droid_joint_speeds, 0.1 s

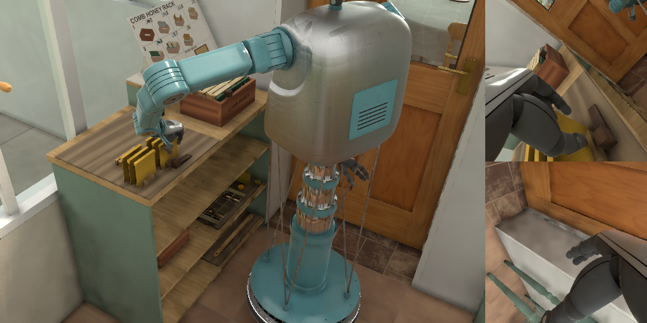R joints 31 13 -122 46 -110 76 -67, 60 -292 611, -85 -6 -52, 23 -93 -27, 96, tips 15 -12 123, 21 106 124, 4 106 125. L joints 64 94 -109 102 -13 32 49, 304 404 895, 23 -13 -97, -40 89 -21, 20, tips 15 -22 125, 15 -71 126, 6 -43 74. Torso joints 387. Base. Camera -937 1025 1822, 66 -48 -58, -57 -82 3

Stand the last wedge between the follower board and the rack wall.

[0.00, 0.00, 0.00, 0.00, 0.00, 0.00, 0.00, 0.00, 0.000, 0.000, 0.000, 0.000, 0.000, 0.000, 0.000, 0.000, 0.000, -0.26, -0.44, -0.17, -0.44, 0.81, -0.03, -0.86, 0.79, 0.000, 0.000, 0.000, 0.000, 0.000, 0.000, 0.000, 0.000, 0.000, 0.000, 0.000, 0.000, 0.00]
